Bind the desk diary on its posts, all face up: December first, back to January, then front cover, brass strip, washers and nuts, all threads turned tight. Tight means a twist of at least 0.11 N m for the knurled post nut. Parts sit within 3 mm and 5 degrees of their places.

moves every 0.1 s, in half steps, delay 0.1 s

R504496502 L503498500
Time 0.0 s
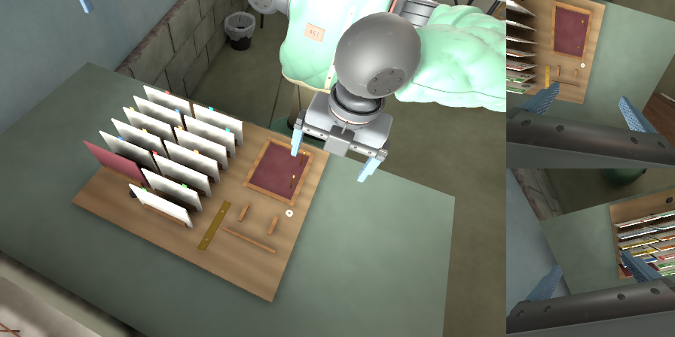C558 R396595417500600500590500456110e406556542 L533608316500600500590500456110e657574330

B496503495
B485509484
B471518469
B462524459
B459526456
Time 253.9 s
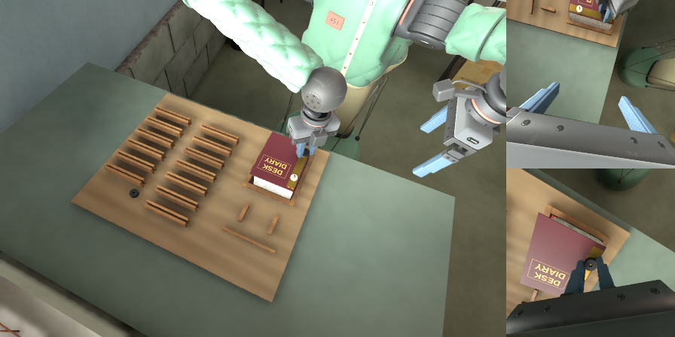C558 R536657356500600500599500517022e450571445 L586620332478597510542500591110e719594350

R500496503500608500500
R500496503500606500500e531462495
R500496503500606500500
R500496503500606500500e535460494
R500496503500606500500
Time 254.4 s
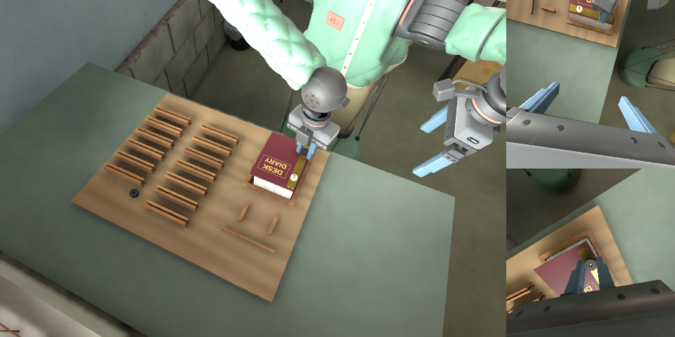C558 R536657356500600500568500427022e457559446 L586620332478597510542500591110e719594350

R500494503500608500500e542458494
R500494503500598500500
R500494503500564500500
hold
R500494503500504500500
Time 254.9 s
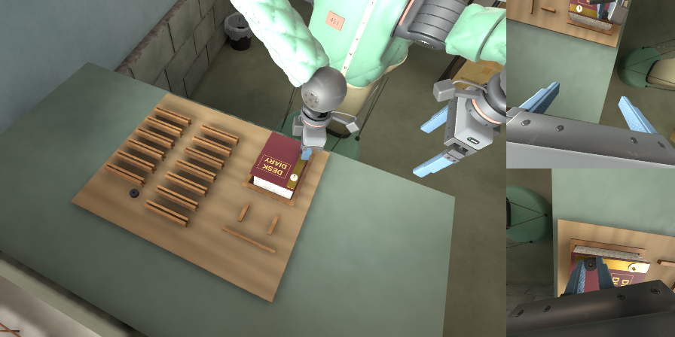C558 R536657356500600500490500400022e465548448 L586620332478597510542500591110e719594350

hold
hold
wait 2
R500494503500484500510
R500494503500464500500e491524486
R500496503500432500500
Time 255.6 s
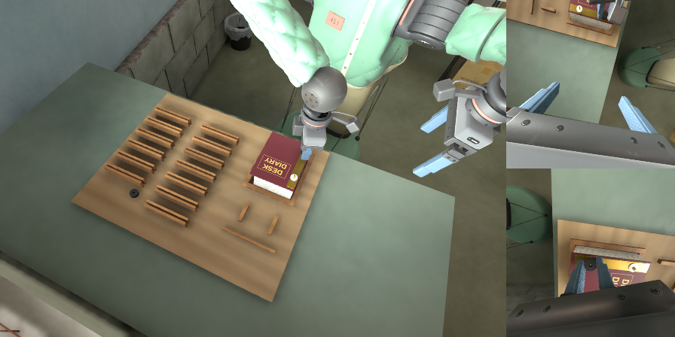C558 R536657356500600500496500400023e465548448 L586620332478597510542500591110e719594350

R500496503500404500500e468556482
R497500503500390500500
R499498502500386500500e466564484
R500500503500386500500
R500496503500388500500e476556484
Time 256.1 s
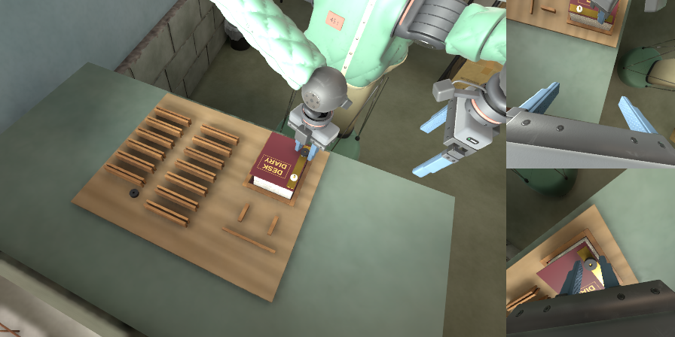C558 R536657356500600500576500435032e456560446 L586620332478597510542500591110e719594350

R500498503500386500500
R500496503500384500500e482554484
R500498503500388500500
R500496503498388499500e485548487
R500498503500386500500
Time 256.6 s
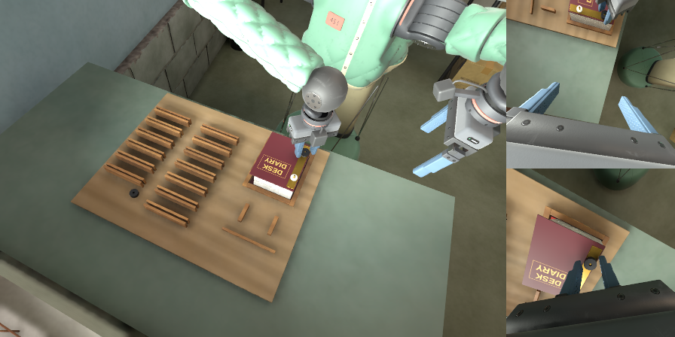C558 R536657356501600500590499543032e449575445 L586620332478597510542500591110e719594350

R500498503500386500500e489546485
R500498503500386500500
R500498503500386500500e492542488
R500498503500388500500
R500496503500388500500e494540489
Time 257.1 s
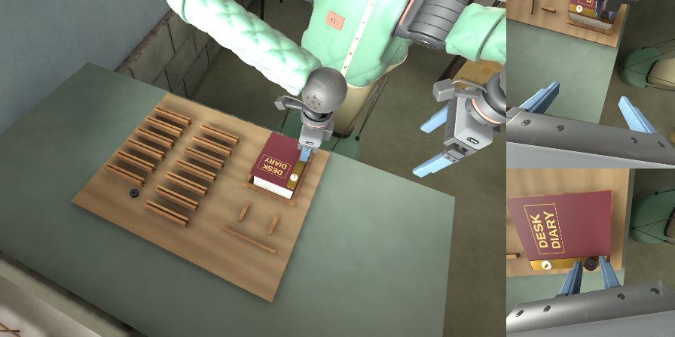C558 R536657356500600501518499598032e446583443 L586620332478597510542500591110e719594350

R499498504498386499500e495536490
R499496502498384499500
R500498503500388500500e498538487
R500498503499386502500
R500498503499388502500e498532490
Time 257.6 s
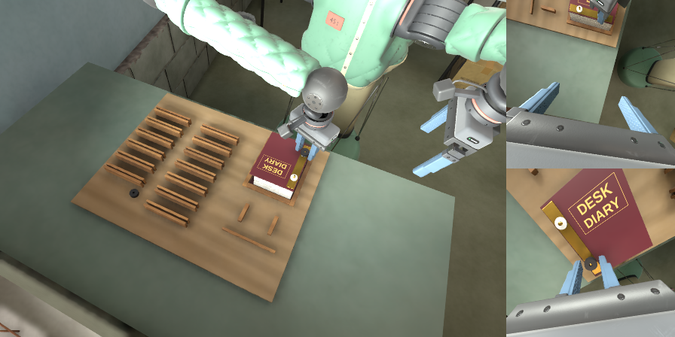C558 R536657356500600501424499565032e444591442 L586620332478597510542500591110e719594350

R499498504500402500469
R499496502500476500500e504508493
R499498502500558500500
R500498503500600500500e508484497
R500498503500610500500
